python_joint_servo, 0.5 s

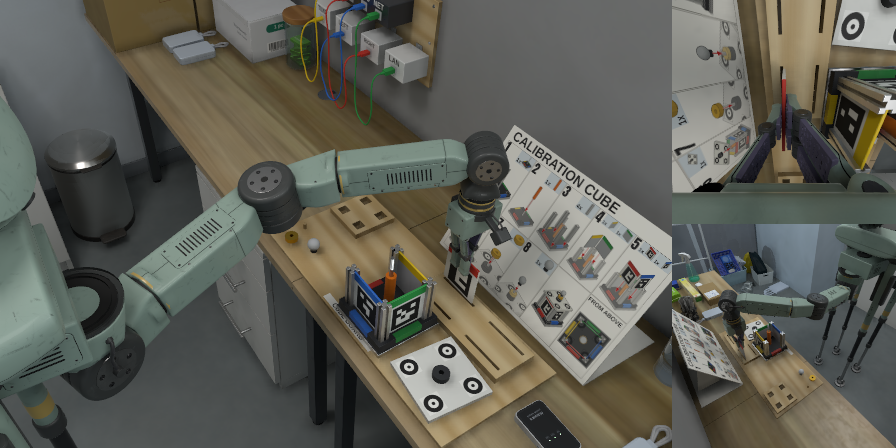R joints -22 102 87 52 82 99 59, 887 -53 112, 0 0 -100, -100 0 0, 3. Torso joints 552. Base. Camera 250 -649 985, 37 63 -68, 86 -50 1
arm.servo_j([-0.384, 1.774, 1.522, 0.908, 1.437, 1.735, 1.029])
arm.gripper.move(0.003)
torso.move(0.552)
base.move(0.000, 0.000, 0.000)

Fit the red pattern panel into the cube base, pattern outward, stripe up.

arm.servo_j([-0.474, 1.906, 1.419, 0.994, 1.362, 1.878, 1.392])
arm.gripper.move(0.000)
